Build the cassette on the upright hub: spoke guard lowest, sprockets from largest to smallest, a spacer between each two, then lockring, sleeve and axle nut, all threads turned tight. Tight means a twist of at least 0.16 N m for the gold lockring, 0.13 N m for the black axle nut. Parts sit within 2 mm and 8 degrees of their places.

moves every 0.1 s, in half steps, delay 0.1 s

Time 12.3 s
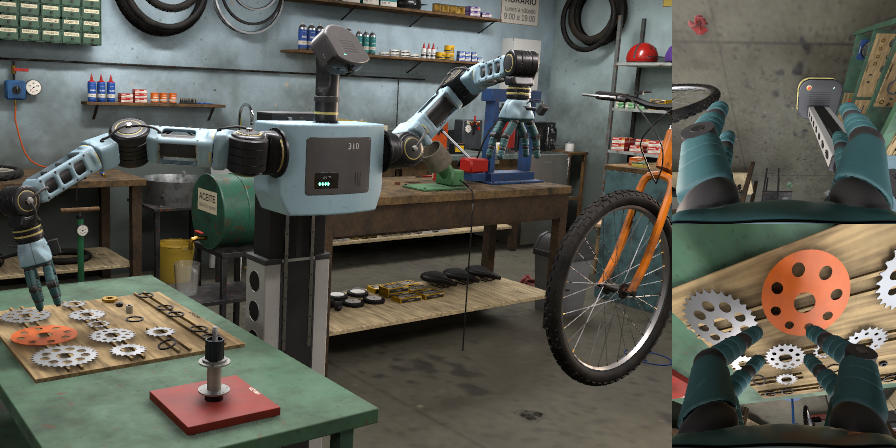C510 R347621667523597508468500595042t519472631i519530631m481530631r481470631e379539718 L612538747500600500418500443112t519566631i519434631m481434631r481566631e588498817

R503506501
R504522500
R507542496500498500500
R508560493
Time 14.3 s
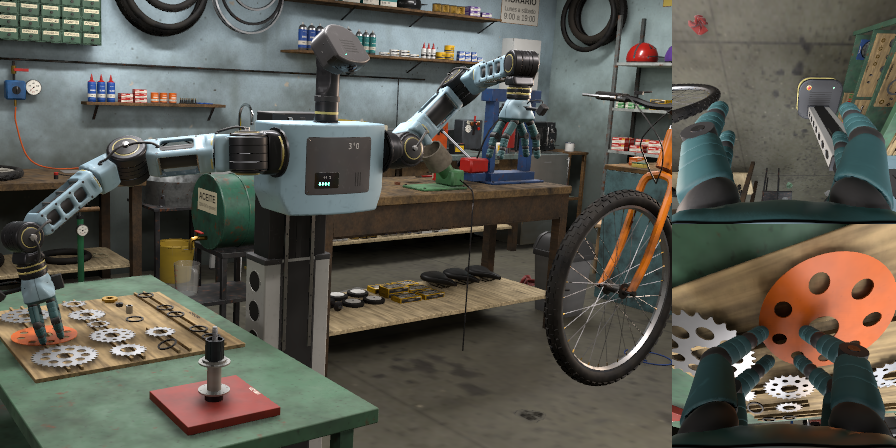C510 R349640666522597508466500594030t519477631i519523632m481511628r481489628e380549711 L612538747500600500418500443112t519566631i519434631m481434631r481566631e588498817

Rt500515495
Rm500493497r500507497
R501498502
R501494502
R501488502t500514496i500478492m500497499r500503499
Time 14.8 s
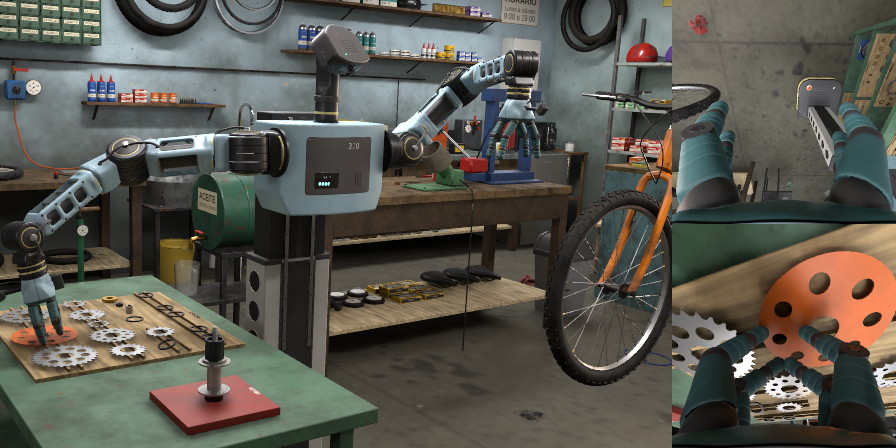C510 R349640666522597508466500594030t519477631i519523632m481506626r481494626e380549712 L612538747500600500418500443112t519566631i519434631m481434631r481566631e588498817

R501482502t500509497i500485495m500503501r500497501
R501476502t500507498i500488496m500506502r500494502
R500472500m500505502r500495502
R500472500
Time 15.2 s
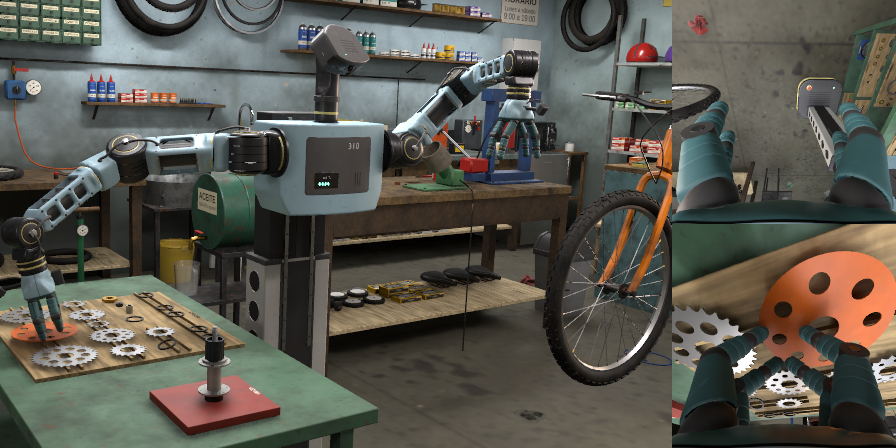C510 R349636666522597508466500594030t519477631i519523631m481510628r481490628e380547713 L612538747500600500418500443112t519566631i519434631m481434631r481566631e588498817

R500480500
hold
hold
hold
